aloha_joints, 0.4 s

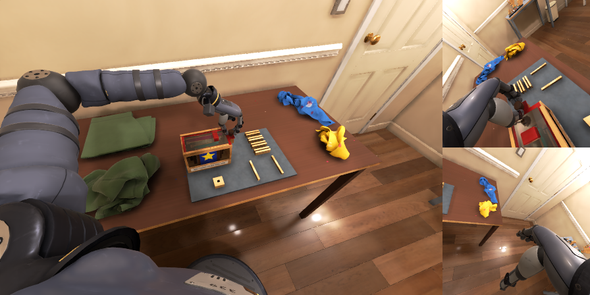R joints -42 87 88 107 92 -100 14, 385 -486 381, 0 0 -100, 100 0 0, 96, tips 15 -12 123, 21 106 124, 4 106 125, -13 107 122, -28 104 102. L joints 96 53 -101 104 97 -45 -5, 543 150 143, -1 -4 -100, -58 81 -2, 14, tips 15 -32 124, 24 -61 126, 6 -61 125, -10 -42 56, -22 -42 51. Torso joints 631. Base. Head 21 49. Camera 122 27 559, 61 23 -76, 35 -93 0
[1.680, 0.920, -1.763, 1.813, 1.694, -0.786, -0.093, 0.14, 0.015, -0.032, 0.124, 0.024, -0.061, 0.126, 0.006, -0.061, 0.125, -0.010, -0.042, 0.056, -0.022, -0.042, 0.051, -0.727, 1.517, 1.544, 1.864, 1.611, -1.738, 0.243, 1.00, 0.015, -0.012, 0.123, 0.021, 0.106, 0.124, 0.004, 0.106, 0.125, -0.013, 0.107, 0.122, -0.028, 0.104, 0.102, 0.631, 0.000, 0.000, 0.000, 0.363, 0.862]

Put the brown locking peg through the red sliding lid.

[1.673, 0.919, -1.764, 1.813, 1.688, -0.781, -0.091, 0.00, 0.015, -0.034, 0.124, 0.024, -0.060, 0.125, 0.006, -0.060, 0.125, -0.011, -0.042, 0.056, -0.021, -0.042, 0.051, -0.727, 1.518, 1.545, 1.864, 1.611, -1.739, 0.243, 1.00, 0.015, -0.012, 0.123, 0.021, 0.106, 0.124, 0.004, 0.106, 0.125, -0.013, 0.107, 0.122, -0.028, 0.104, 0.102, 0.631, 0.000, 0.000, 0.000, 0.362, 0.862]
